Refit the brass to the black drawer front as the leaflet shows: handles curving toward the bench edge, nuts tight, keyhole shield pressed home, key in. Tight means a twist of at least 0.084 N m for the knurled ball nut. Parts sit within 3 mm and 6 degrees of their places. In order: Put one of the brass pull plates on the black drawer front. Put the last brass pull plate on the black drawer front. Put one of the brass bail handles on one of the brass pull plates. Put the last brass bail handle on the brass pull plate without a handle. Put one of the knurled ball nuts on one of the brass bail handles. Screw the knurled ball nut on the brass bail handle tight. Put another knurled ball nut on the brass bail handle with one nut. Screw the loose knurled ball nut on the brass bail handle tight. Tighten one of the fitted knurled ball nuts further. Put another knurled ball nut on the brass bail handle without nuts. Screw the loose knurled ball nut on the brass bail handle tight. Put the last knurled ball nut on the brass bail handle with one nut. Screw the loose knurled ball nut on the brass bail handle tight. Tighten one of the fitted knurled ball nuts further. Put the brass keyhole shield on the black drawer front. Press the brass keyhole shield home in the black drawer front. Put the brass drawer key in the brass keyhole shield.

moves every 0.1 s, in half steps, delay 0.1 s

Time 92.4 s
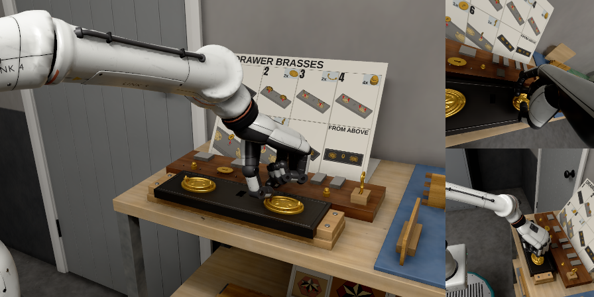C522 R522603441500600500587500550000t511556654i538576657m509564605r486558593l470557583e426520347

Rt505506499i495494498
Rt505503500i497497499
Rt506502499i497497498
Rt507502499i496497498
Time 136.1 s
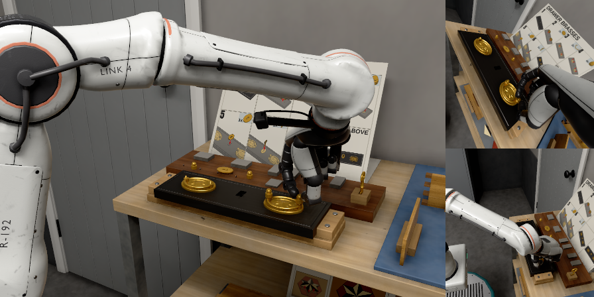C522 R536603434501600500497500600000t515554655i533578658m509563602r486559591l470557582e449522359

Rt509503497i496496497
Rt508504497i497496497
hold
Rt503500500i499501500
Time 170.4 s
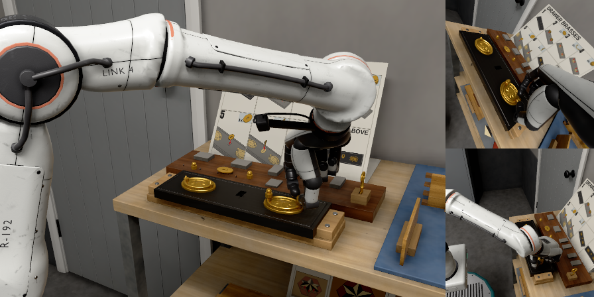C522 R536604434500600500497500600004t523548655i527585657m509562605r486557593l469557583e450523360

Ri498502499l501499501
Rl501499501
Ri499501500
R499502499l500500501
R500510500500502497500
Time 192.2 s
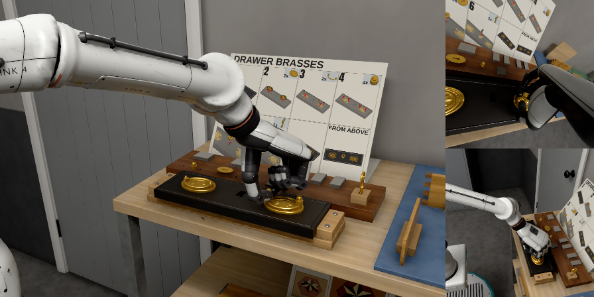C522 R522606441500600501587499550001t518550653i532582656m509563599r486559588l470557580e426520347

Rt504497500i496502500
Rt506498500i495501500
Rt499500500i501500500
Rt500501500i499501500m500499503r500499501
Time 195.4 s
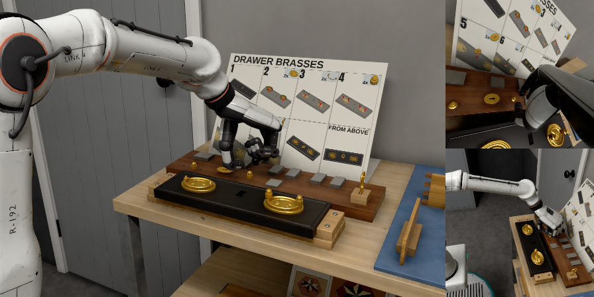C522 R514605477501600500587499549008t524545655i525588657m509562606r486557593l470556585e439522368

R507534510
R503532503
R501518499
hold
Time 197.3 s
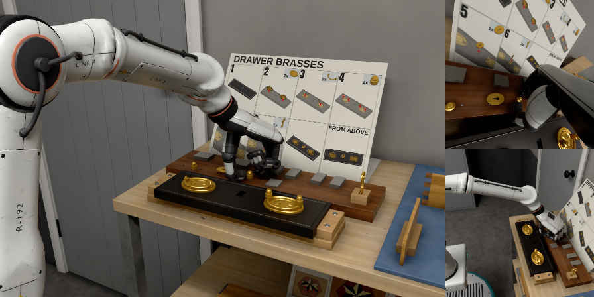C522 R515612479501600500587499550006t525546655i525587657m509562605r486557593l470556585e440523370

Ri500495500
Rt500503500i500495500
Rt500497500i500499500
Rt500500499i500498499m500500499r500500499l500500499
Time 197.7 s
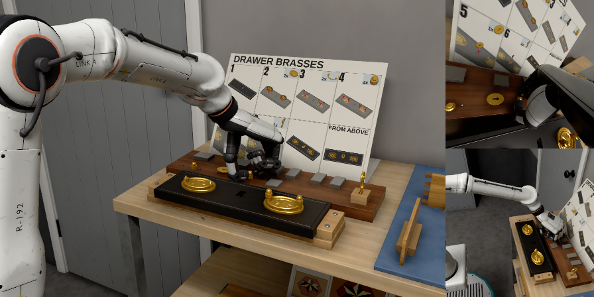C522 R515612479501600500587499550000t524550655i526582657m509561605r486557593l470556585e440523370

Rt500502498i500497498m500499495r500500496l501500496
Rt500504498i500496498
Rm500500495r500500496l501501496
Rm500500495r500500496l501501496
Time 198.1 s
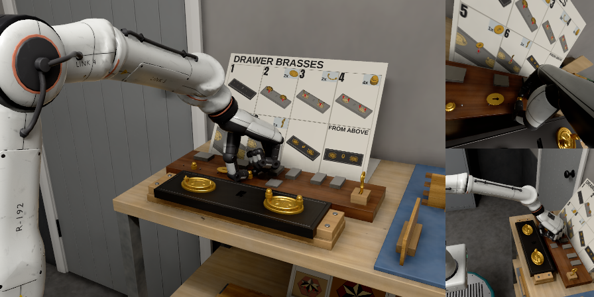C522 R515612479501600500587500550000t524550654i526581656m509561600r486557589l470556580e440523370

Rr500501496
Rm500500496r500501496l500501497
Ri501497499m500501496r500501497l500501497
R500490500r500501497
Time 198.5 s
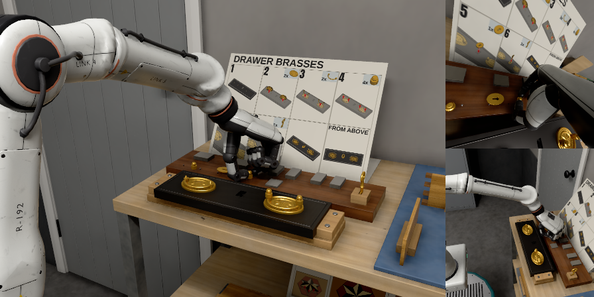C522 R515612479501600500587500550000t524551654i526581656m509561594r486558584l470558576e440523370

R499472499m500502498r499502498l500501498
R494454497
R485444492
R465450486
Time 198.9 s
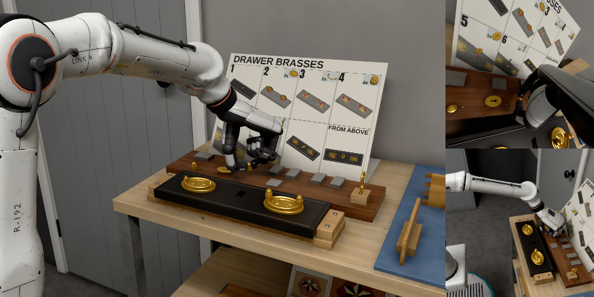C522 R514604478501600500587499550000t524551654i526581656m509563592r485560582l469559574e439522368

R433472475
R411492468
R402498465
R402500465
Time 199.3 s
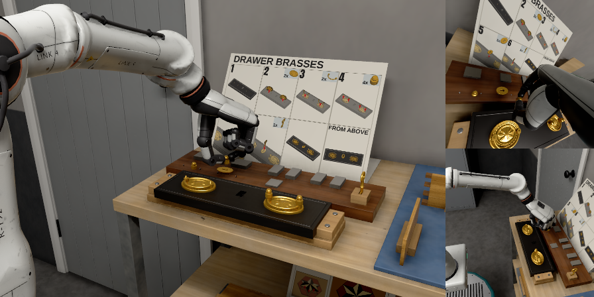C522 R496600472501600501587498550000t524551654i526581656m509563592r485560582l469559574e432520357

R405500465
R422504471
R450512481
R478514491
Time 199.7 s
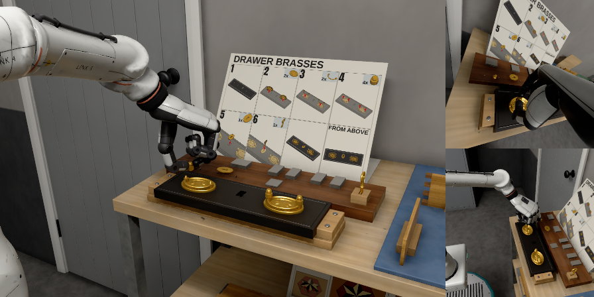C522 R480602466502600501587498549000t524551654i526581656m509563592r485560582l469559574e428520347

R492508497
hold
hold
hold
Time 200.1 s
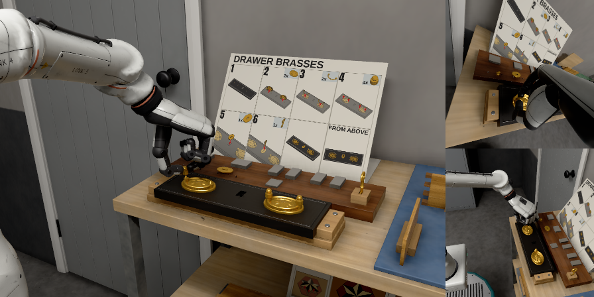C522 R479603466501600500587499550000t524551654i526581656m509563592r485560582l469559574e428520347

hold
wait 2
Rt501503500m500500499r500501499
R500502497
R500504497
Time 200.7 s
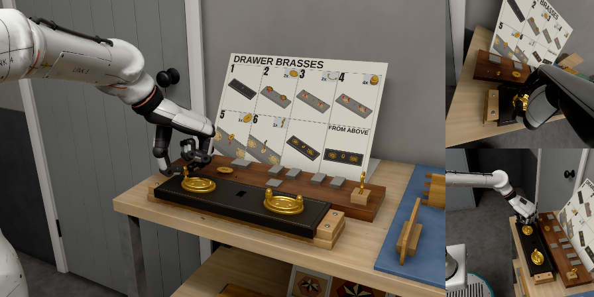C522 R479603466500600500587500550000t525551655i526581656m509563591r486560581l469559574e428520347

R501504499
R500502500
R500502500
R500504497
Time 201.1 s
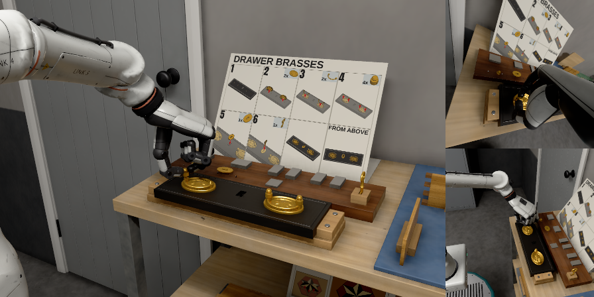C522 R479604466500600500587500550000t525551655i526581656m509563591r486560581l469559574e428520347

R500504497
R501498499
hold
R500500497
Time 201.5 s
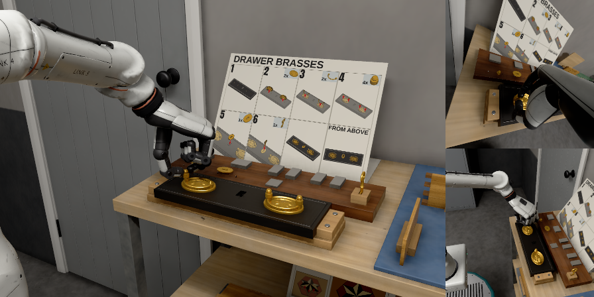C522 R479604466500600500587499550000t525551655i526580656m509563591r486560581l469559574e428520347

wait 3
Rt500503499i500497499
Rt500501500i500499500
Rt500499500i500501500
hold
Rt500498500i500502500
Rt500497500i500503500
hold
Rt500499500i500502500m500500502r500499501l500500501
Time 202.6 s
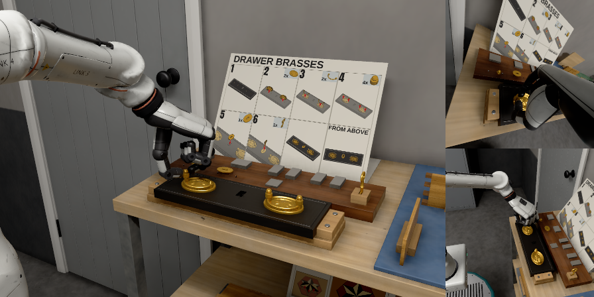C522 R479604466500600500587500550004t525548655i526584656m509563591r486560581l469559574e428520347

Ri499501500m500499507r500497504l500499502
R501496499i499501500m500499510r500496505l501496505
R501494499501502499500m500500508r500499509l501497505
Rm500500503r500500507l501500503
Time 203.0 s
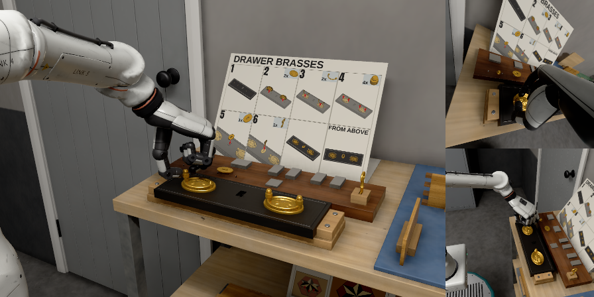C522 R479604466501600501587499549004t525548655i525586656m509562601r486556588l469555579e428520347

Rm500500503r500501505l501500502
Rm500500503r500500503l501500502
Rm500500503l500500502
Rt499502500i500499500m500500502l500500504
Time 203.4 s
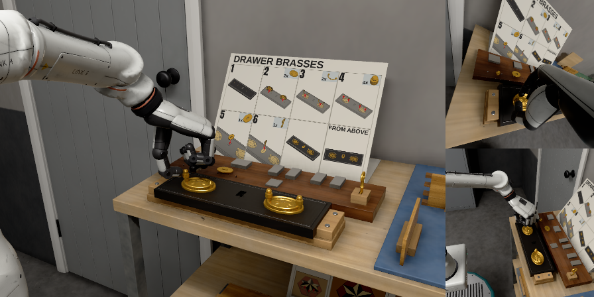C522 R479603466501600501587499549004t525548655i525586656m509562604r486557593l470556582e428520347

Rt499505500i500495500
Rl501500502
Rt500504500i500495500
Rt500498500i500495500
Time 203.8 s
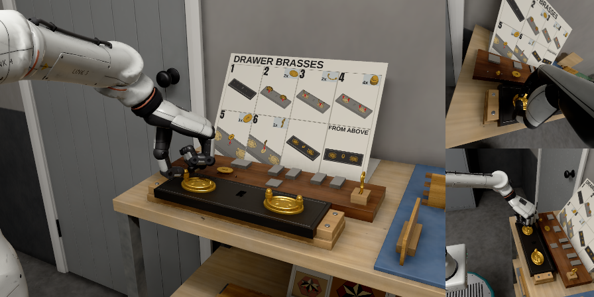C522 R479603466501600501587499549000t524552655i526581657m509562605r486557594l470556585e428520347

Rt500499500i500499500
Rt501502498i501498498m500500499r500500499l500500499
Rt501504498i501497498m500500495r500500496l501500496
hold
Rt500504499m500500495r500500496l501501496
Rm500500496r500500496l501501496
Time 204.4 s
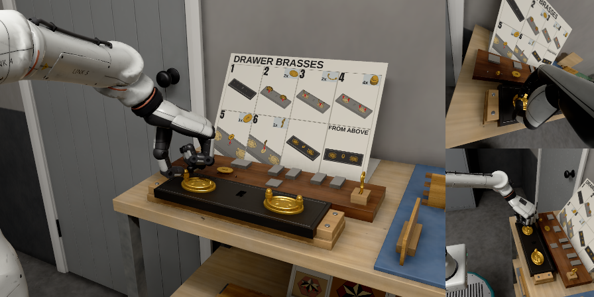C522 R479603466501600501587499549000t524551654i526580656m509562600r486557590l470556581e428520347

Ri500497499m500500496r500500496
Rm500500496r500501496l500501497
Rm500500496r500501496l500501497
hold
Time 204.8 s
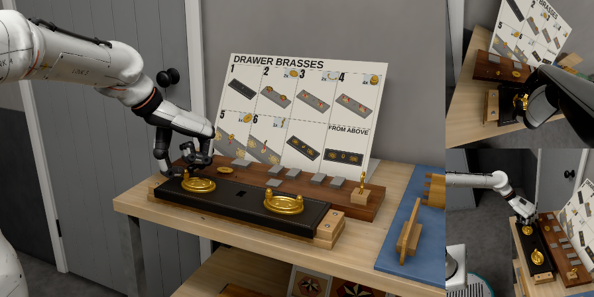C522 R479603466501600501587499549000t524552655i526580657m509562595r486557585l470557577e428520347

Rm500501497r499502498l500501498
hold
hold
Rr500501499
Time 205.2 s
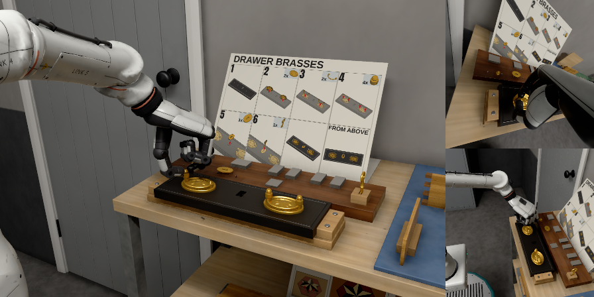C522 R479603466501600501587499549000t524552655i526580657m509563591r486560582l469558574e428520347

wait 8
Rt500502499i500498499m500500501r500500501l500500501
Rt500496500i500504500m500500503r500499503l500499502
Rt499495500i501505500m500500504r500499504l501499503
R501500499t495497500i505503500m500500504l501499503
Rt490502500i509498500m500500503r500500503l501500503
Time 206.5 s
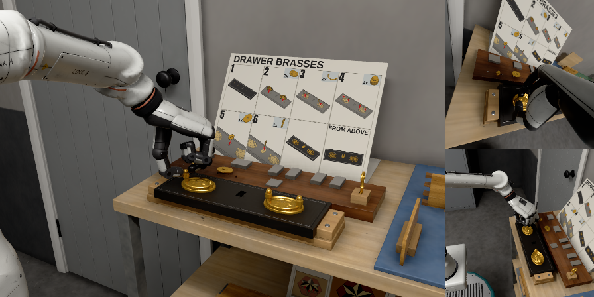C522 R479604466501600501587499549004t522548655i528584657m509563595r486559586l469557577e428520347

Rt488506500i511494500m500500503
Rt491507500i507494500r500500502l500500502
Rt497506500i502495500m500500502r500500502
Rt503506499i497494499m500500502
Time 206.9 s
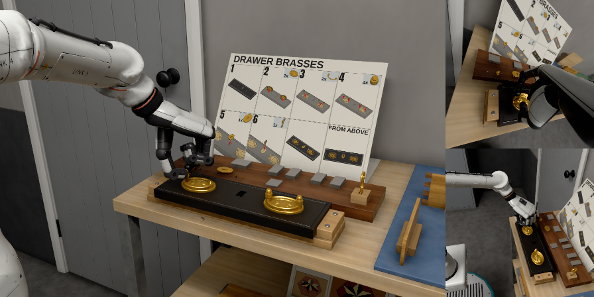C522 R479604466501600501587499549000t510555655i538577657m509563598r486559589l469557580e428520347

Rt506506499i496494498l501500501
Rt506503500r500500501
Rt505502499i497497498m500500501
Rt506501499i496497498
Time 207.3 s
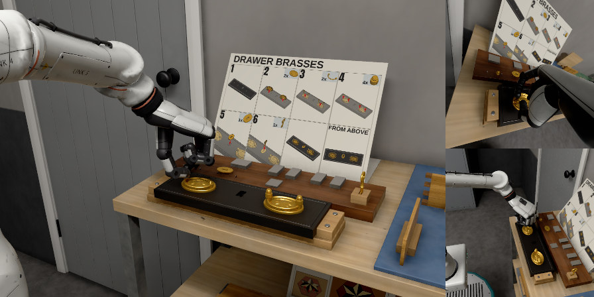C522 R479603466501600501587499549000t513557655i536576657m509563600r486559590l470557581e428520347

Rt507501499i495498498
Rt508502498i495498497l500500501
Rt509502498i495497497r500500501
Rt509503497i495497497
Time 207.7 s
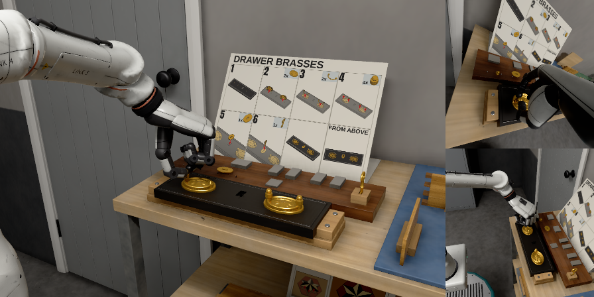C522 R479603466501600501587499549000t517553655i530579657m509563601r486559590l470557582e428520347

Rt509504497m500500501
Rt507505497i498496498
Rt504500499i499501500
Rt502497500i499504501
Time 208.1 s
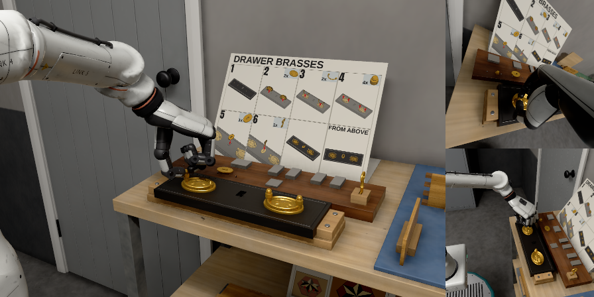C522 R479603466501600501587499549000t524552655i526579656m509563601r486559591l470557582e428520347

Rt501495500i499505500
Rt497496500i502504500
Rt492500500i507500500
Rt488505500i512496500
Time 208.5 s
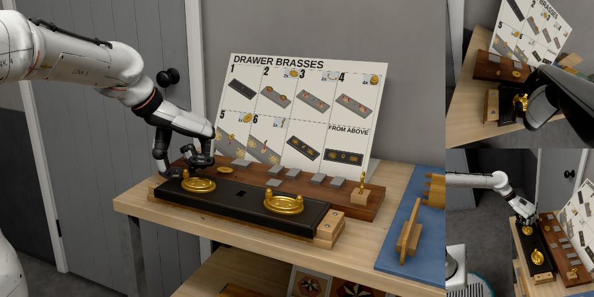C522 R479604466501600501587499549004t521548655i529584657m509563601r486559591l470557582e428520347

Rt488507500i510494500
Rt494507500i505494500
Rt501506499i499494499
Rt505506499i496494498
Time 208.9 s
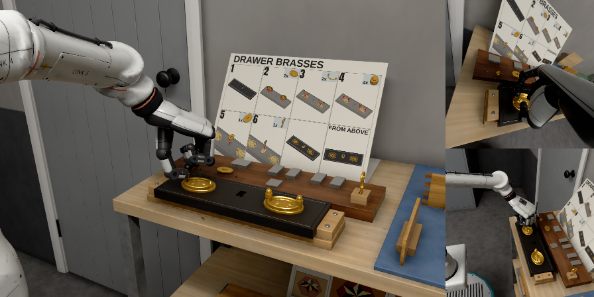C522 R479604466501600501587499549000t511556655i538576657m509563601r486559591l470557582e428520347

Rt506505499i496494498
Rt505503500i497497499
Rt506502499i497497498
Rt507502499i496498498
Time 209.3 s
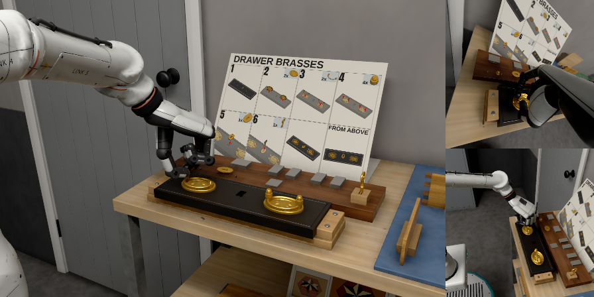C522 R479603466501600501587499549000t513557655i536576657m509563601r486559591l470557582e428520347

Rt508501498i495498497
Rt508502498i494498497
Rt509503497i495497497
Rt508504497i496497498
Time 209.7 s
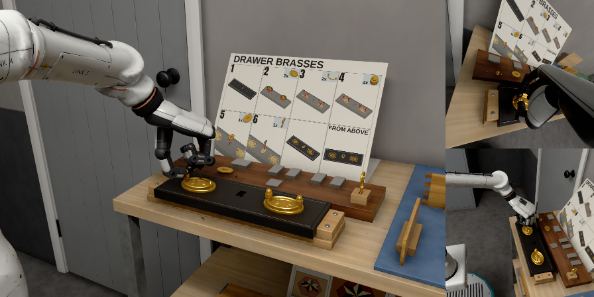C522 R479603466501600501587499549000t519552656i529579657m509563601r486559591l470557582e428520347

Rt508505497
hold
Rt503498499i499503500
Rt502495499i499505500
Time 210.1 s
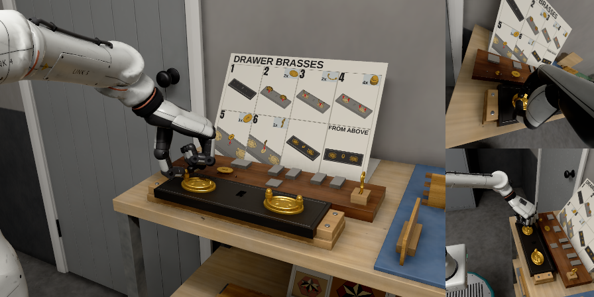C522 R479603466501600501587499549000t525552655i526580656m509563601r486559591l470557582e428520347

Rt499495500i500505500
Rt493498500i505502500
Rt488503500i510498500
Rt487507500i511494500
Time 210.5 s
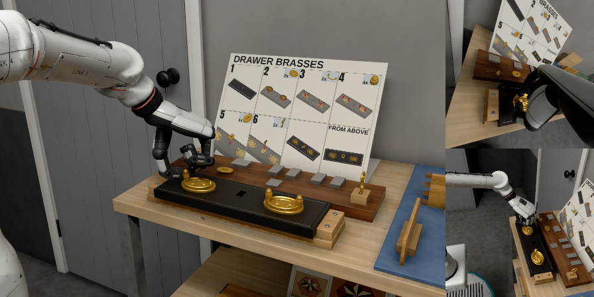C522 R479604466501600501587499549004t518548655i532584657m509563601r486559591l470557582e428520347

Rt492507500i507493500
Rt499507500i502494500
Rt504506499i497494499
Rt505506499i495494498
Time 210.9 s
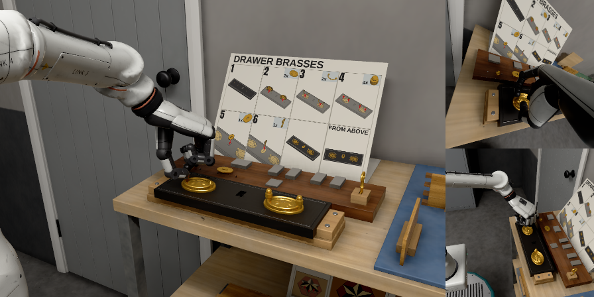C522 R479604466501600501587499549000t512557654i537575656m509563601r486559591l470557582e428520347

Rt505503500i496496499
Rt505502499i497497498
Rt506502499i496497498
Rt507502498i496498497
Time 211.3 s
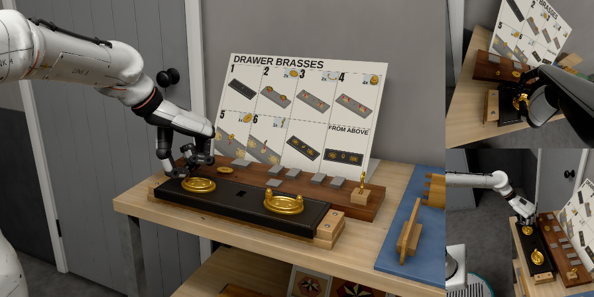C522 R479603466501600501587499549000t513556655i535577658m509563601r486559591l470557582e428520347

Rt508502498i495498497
Rt508503498i495497497
Rt508503497i495497497
Rt508504497
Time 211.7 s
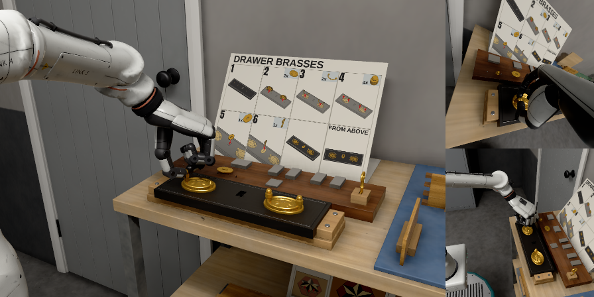C522 R479603466501600501587499549000t520552656i528579657m509563601r486559591l470557582e428520347

Rt507505497i499496498
Rt504499499i500502500
Rt502496499i499505500
Rt501495500
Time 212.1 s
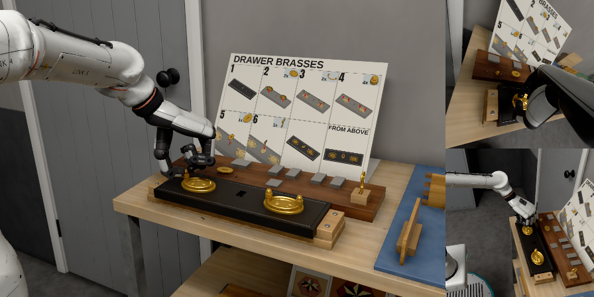C522 R479603466501600501587499549000t525550655i526581656m509563601r486559591l470557582e428520347

Rt496497500i502503500
Rt490501500i508499500
Rt487506500i512495500
Rt489507500i510494500
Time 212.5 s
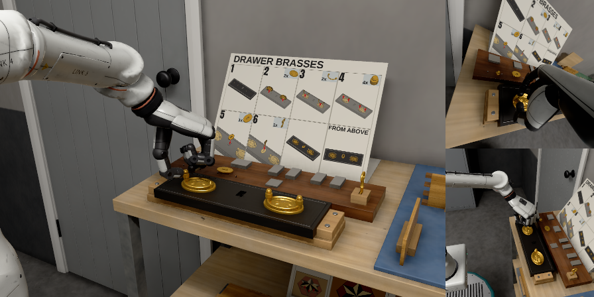C522 R479604466501600501587499549001t515550655i534582656m509563601r486559591l470557582e428520347

Rt496507500i504494500
Rt502506499i498494499
Rt505506499i495494499
Rt506504499
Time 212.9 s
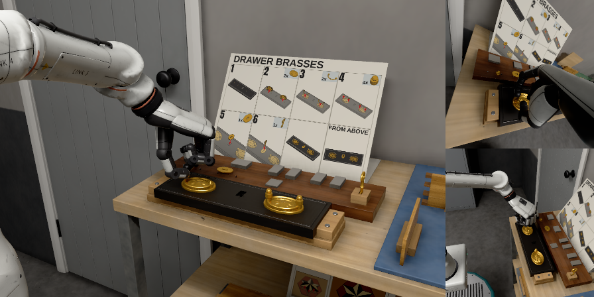C522 R479603466501600501587499549000t512557654i536575656m509563601r486559591l470557582e428520347

hold
Rt506502499i497497498
Rt507502498i496497497
Rt508502498i495498497
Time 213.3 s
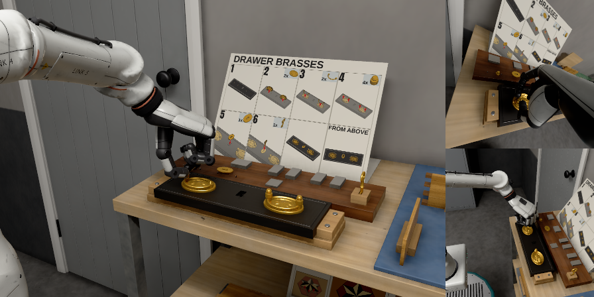C522 R479603466501600501587499549000t514555655i534577658m509563601r486559591l470557582e428520347

Rt508502498i495497497
Rt508503498i495497498
Rt508504498i496497498
Rt508505497
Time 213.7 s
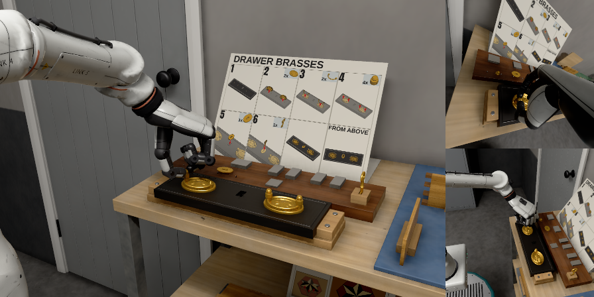C522 R479603466501600501587499549000t521552656i527579657m509563601r486559591l470557582e428520347

Rt505500499i499501500
Rt502497499i499503500
Rt501495499i499505500
Rt498496500i501504500
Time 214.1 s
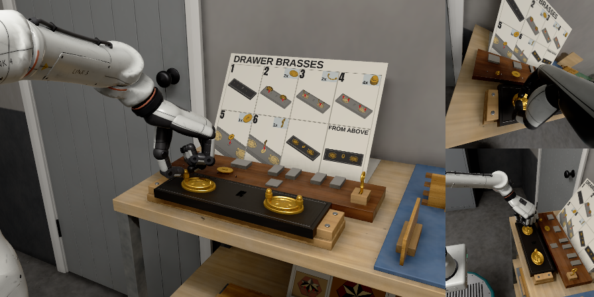C522 R479604466501600501587499549002t525549655i526582657m509563601r486559591l470557582e428520347

Rt493499500i506501500
Rt488504500i511497500
Rt488507500i511494500
Rt493507500i506494500
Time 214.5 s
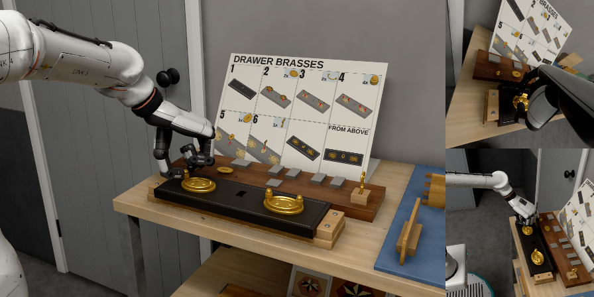C522 R479604466501600501587499549000t513551655i537581657m509563601r486559591l470557582e428520347

Rt499507499i500494499
Rt504506499i496494498
Rt505506499i495494498
Rt505503500i497496499
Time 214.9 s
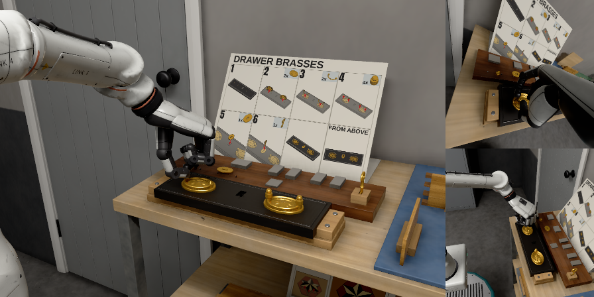C522 R479603466501600501587499549000t512558655i536576657m509563601r486559591l470557582e428520347

Rt506502499i497497498
Rt507502499i497497498
Rt507501498i495498497
Rt508502498i495498497
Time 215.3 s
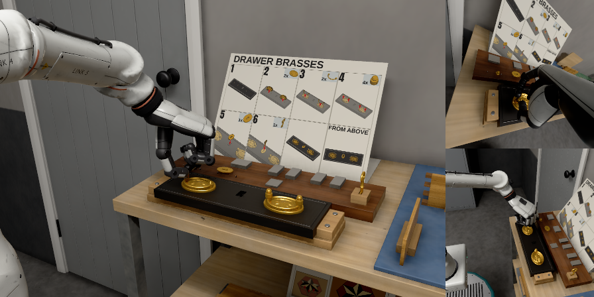C522 R479603466501600501587499549000t515555655i533578658m509563601r486559591l470557582e428520347

Rt509503497i495497497
Rt509503498i496497498
Ri497496498
Rt506505497
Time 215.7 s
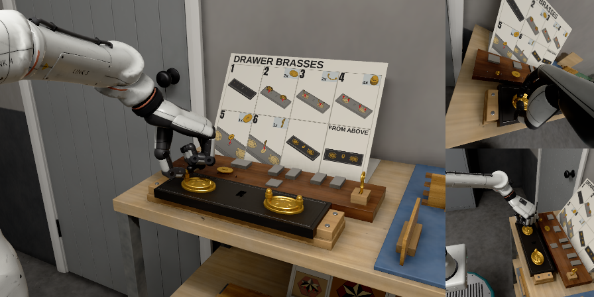C522 R479603466501600501587499549000t522552656i527579657m509563601r486559591l470557582e428520347

Rt503499499i499502500
Rt502496499i499505500
Rt500496499i499505500
Rt495497500i504503500
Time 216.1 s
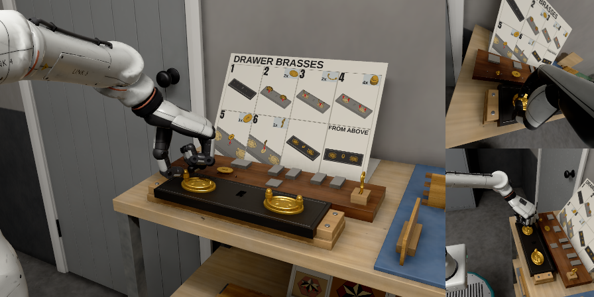C522 R479604466501600501587499549003t525548654i525583656m509563601r486559591l470557582e428520347

Rt489502500i509499500
Rt487506500i512495500
Rt491507500i508493500
Rt497506500i503494500
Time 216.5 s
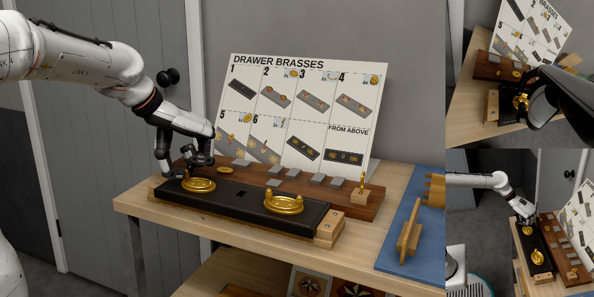C522 R479604466501600501587499549000t511553654i538579657m509563601r486559591l470557582e428520347

Rt503506500i498494499
Rt505506499i495494498
Rt505504499
Rt505502499
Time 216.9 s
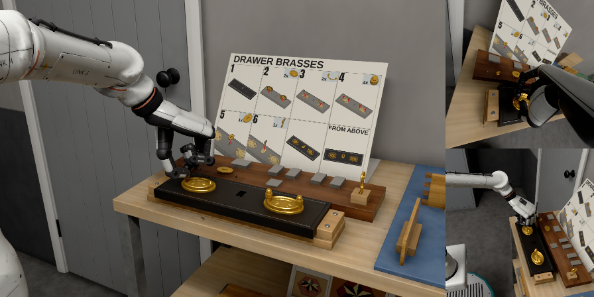C522 R479603466501600501587499549000t512557655i536576657m509563601r486559591l470557582e428520347

Rt506502499i497497498
Rt507502498i496498498
Rt508502498i495498498
Rt508503497i495497497
